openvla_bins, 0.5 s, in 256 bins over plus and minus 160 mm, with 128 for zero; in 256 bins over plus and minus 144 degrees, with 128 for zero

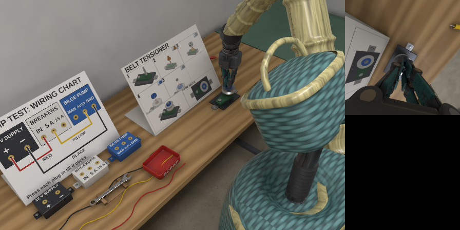R 238 -143 1493, 6 73 69, 86 31 -41, 8. Base. Camera 1874, -6 -73 -69

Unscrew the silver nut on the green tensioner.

128 128 128 125 87 90 0 128 128 128
